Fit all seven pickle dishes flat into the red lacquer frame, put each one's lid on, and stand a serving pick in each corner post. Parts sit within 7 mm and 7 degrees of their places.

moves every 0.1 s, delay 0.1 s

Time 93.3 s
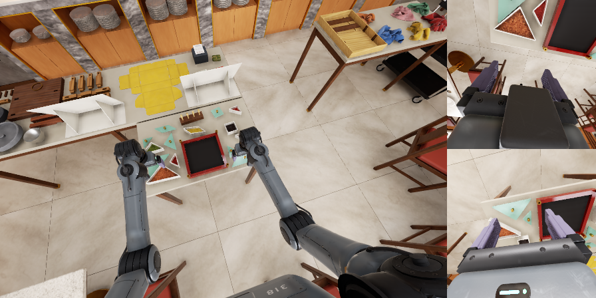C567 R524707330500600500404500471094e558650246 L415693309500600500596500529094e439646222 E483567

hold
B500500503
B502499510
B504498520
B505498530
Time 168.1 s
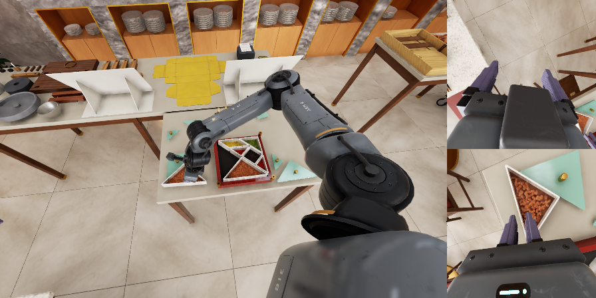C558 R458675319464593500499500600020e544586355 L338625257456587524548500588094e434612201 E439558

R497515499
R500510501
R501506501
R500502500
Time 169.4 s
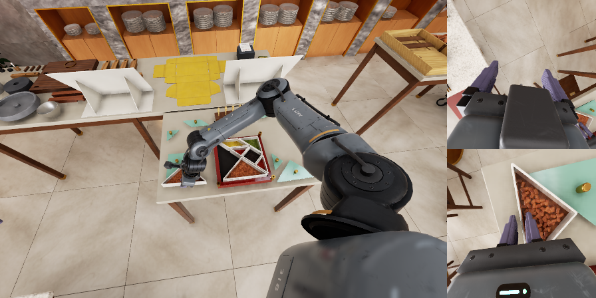C558 R454687318462593497492500600020e540591353 L338625257456587524548500588094e434611201 E439558

hold
hold
hold
hold
R501496499
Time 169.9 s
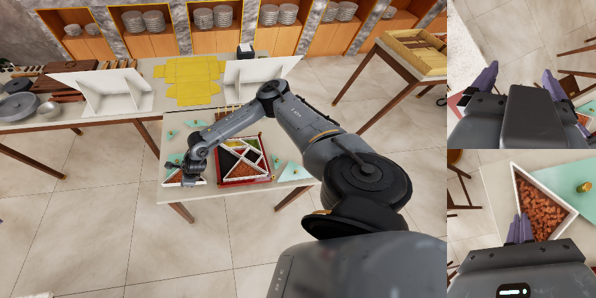C558 R454688318462593497492500600003e540591353 L338625257456587524548500588094e434611201 E439558

R501486499
R502467502500503500500
R507452508500509500500
R520454518500524500500
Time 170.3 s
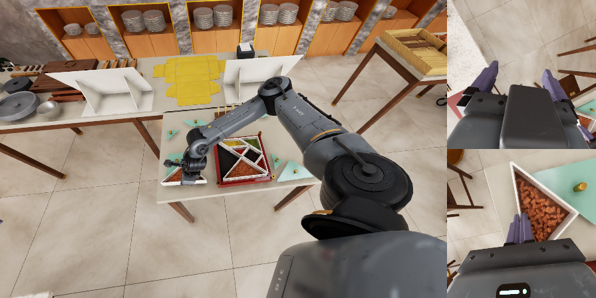C559 R452677319463593498495500600003e539585354 L334621259457587524549500587094e430607202 E439558

R534464528501539500500
R545480533501548500500e522487504
R549492536500552500500e517492501
R550498537500554500500e512495501
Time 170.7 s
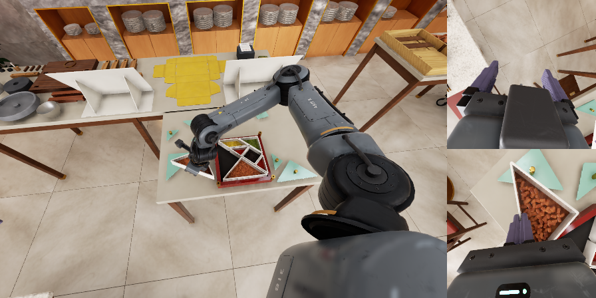C559 R465662330467593517545500589003e548577357 L334621259457587525549500587094e430607202 E439558

R550499536501553500500e505490501
R544501531501546499500e499483502
R536504525501537499500e497483502
R522509515501522499500e495489501
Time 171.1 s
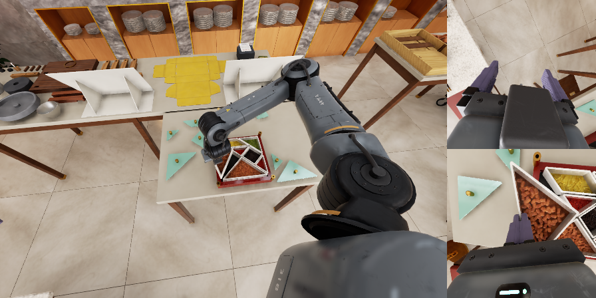C558 R489667343487593534594501533003e555577357 L338625257456587524548500588094e434611201 E439558

R509513506501509499500e491495500
R502512501e492500500
R500507500e496501500
R500503500500500500500e498499500
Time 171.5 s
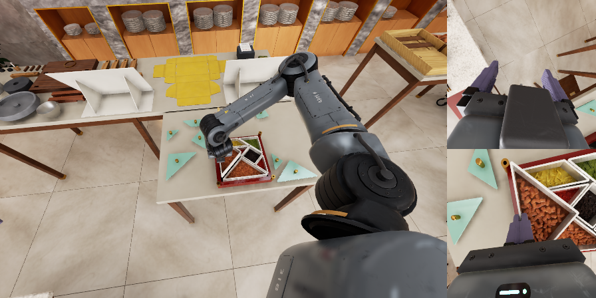C559 R492668348495593537599500512003e550570357 L334621259457587524549500587094e430607202 E439558

R500500501
hold
R500499500500500499500
R500499500
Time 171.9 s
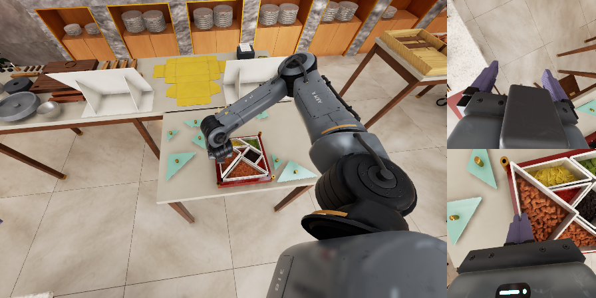C558 R495673348495593537599501513003e553574357 L338625257456587524548500588094e434611201 E439558

hold
hold
R501501500
R500502501
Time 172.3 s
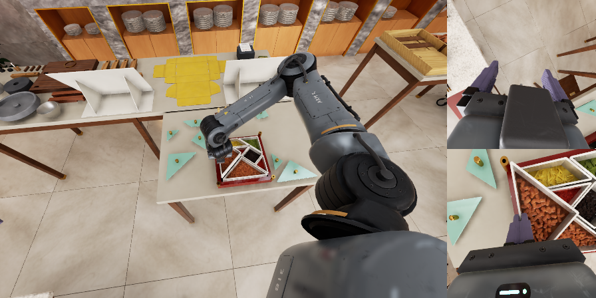C558 R495673347495593537599500513003e553574357 L338625257456587524548500588094e434611201 E439558

R500503501
R500504500
R500505500
R500504500
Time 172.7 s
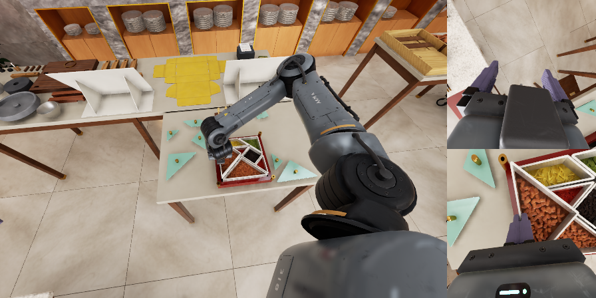C558 R495675348495593537599500513003e553575357 L338625257456587524548500588094e434611201 E439558

R500504500
R500504500
R500504500
R500504500
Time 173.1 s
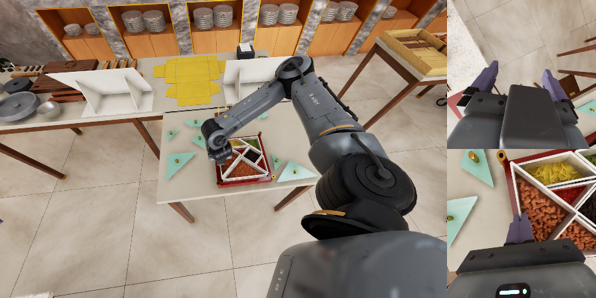C558 R495677348495593537599500513003e552576357 L338625257456587524548500588094e434611201 E439558

R500504500
R500504500
R500504501
R500504501
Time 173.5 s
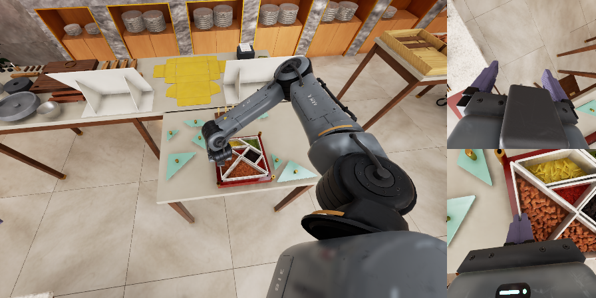C558 R495680347495593537599500513003e551577357 L338625257456587524548500588094e434611201 E439558

R500504500
R500504500
R500504500
R500504500
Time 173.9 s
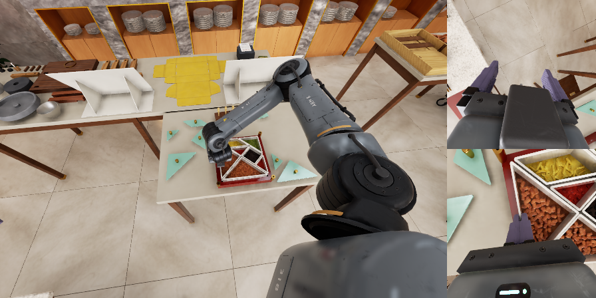C558 R495682348495593537599500513003e551578357 L338625257456587524548500588094e434611201 E439558

R500503500
hold
hold
R500499500
hold
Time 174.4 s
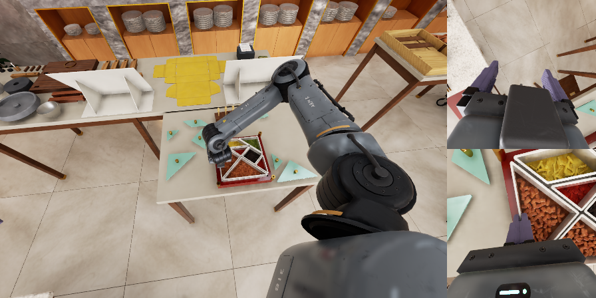C558 R495683348495593537599500513003e550579357 L338625257456587524548500588094e434611201 E439558

hold
hold
R500500500500500500511
hold
hold
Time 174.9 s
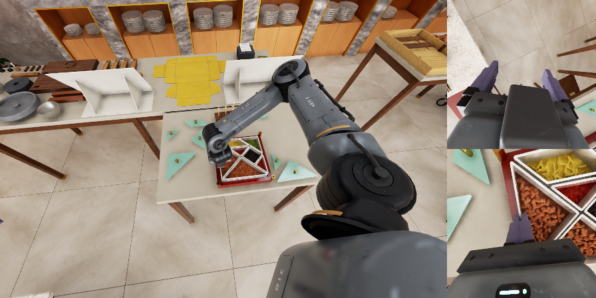C558 R495683348495593537599500513004e550579357 L338625257456587524548500588094e434611201 E439558

hold
R500498500
R500492500
R499483503500500500517
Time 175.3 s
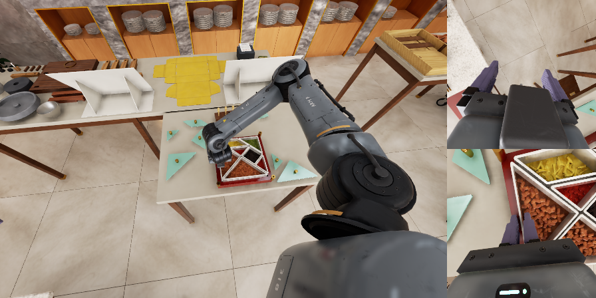C558 R495682348495593537599500513014e551579357 L338625257456587524548500588094e434611201 E439558

R495472510500498500500
R489469522500495500500
R480479538500491500500
R472491551500488500500
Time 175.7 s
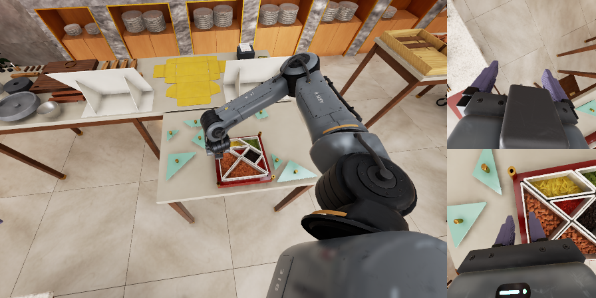C558 R491671354493593537598500519031e555574357 L338625257456587524548500588094e434611201 E439558

R469498556500487500500e498495500
R468500558500487500500
R467499559500486500500
R468500558500486500500
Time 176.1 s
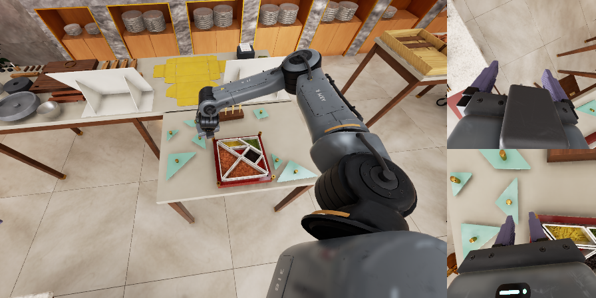C559 R473666383486593534592500539031e549568357 L334621259456587524549500587094e430607202 E439558

R468500558500486501500
R469500556500487501500
R471500551501488501500
R477502540501490500500
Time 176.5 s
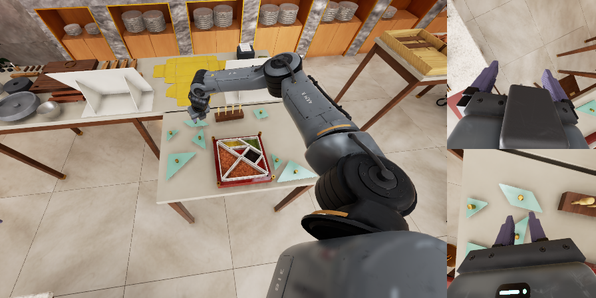C559 R462666405480593531584500555031e539570356 L334621259456587524549500587094e430607202 E439558

R487507523501494500500
R494515509
R499524503
R500526500
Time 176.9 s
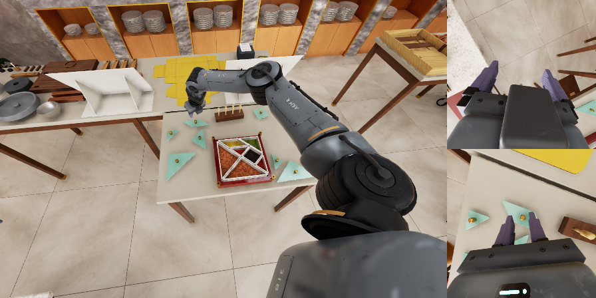C559 R456670414477593530579500561031e528574353 L334621259456587524549500587094e430607202 E439558

R500519500
R500511500
hold
R500501500
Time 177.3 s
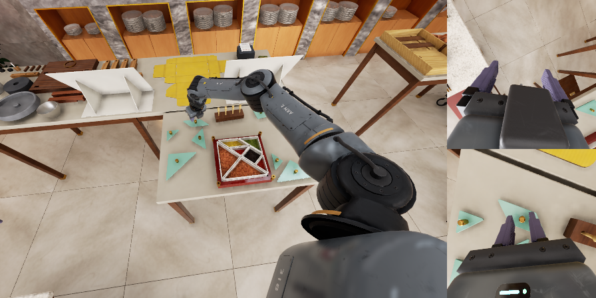C559 R457677414477593530579500561031e525579351 L334621259456587524549500587094e430607202 E439558

hold
hold
R500503499
R500507499
R500514500
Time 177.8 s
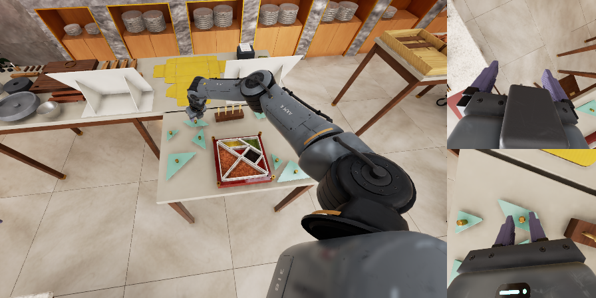C559 R456678414477593530580500561031e524580351 L334621259456587524549500587094e430607202 E439558

R500518500500500500468
R500515500
R500509500
R500504500
